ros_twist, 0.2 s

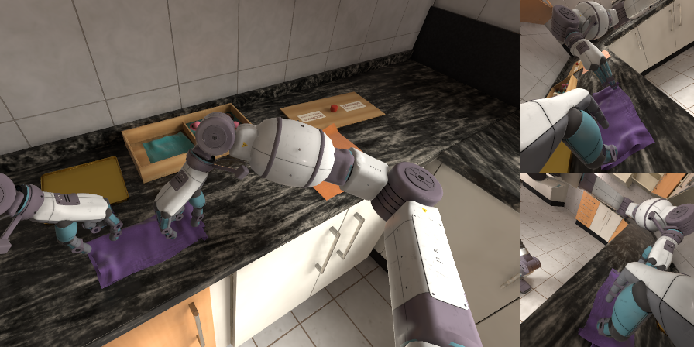R 667 -79 60, 0 0 -100, -16 99 0, 21, tips 21 29 153, 22 87 155, 8 54 93. L 709 104 61, 0 0 -100, -16 99 0, 22, tips 21 -28 153, 22 -87 155, 9 -54 93. Base. Camera 226 -8 662, 61 -38 -70, -47 -88 7

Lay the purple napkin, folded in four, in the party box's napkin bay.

right_twist: {linear: {x: -0.013, y: 0.025, z: 0.021}, angular: {x: -0.01, y: 0.01, z: -0.05}}
right_gripper: {position: 0.021}
right_thumb: {thumb_x: 0.000, thumb_y: 0.000, thumb_z: 0.000}
right_index: {index_x: 0.000, index_y: 0.000, index_z: 0.000}
right_middle: {middle_x: 0.000, middle_y: 0.000, middle_z: 0.000}
left_twist: {linear: {x: 0.070, y: -0.004, z: 0.014}, angular: {x: 0.00, y: 0.00, z: 0.00}}
left_gripper: {position: 0.022}
left_thumb: {thumb_x: 0.000, thumb_y: 0.000, thumb_z: 0.000}
left_index: {index_x: 0.000, index_y: 0.000, index_z: 0.000}
left_middle: {middle_x: 0.000, middle_y: 0.000, middle_z: 0.000}
cmd_vel: {linear: {x: 0.000, y: 0.000}, angular: {z: 0.00}}
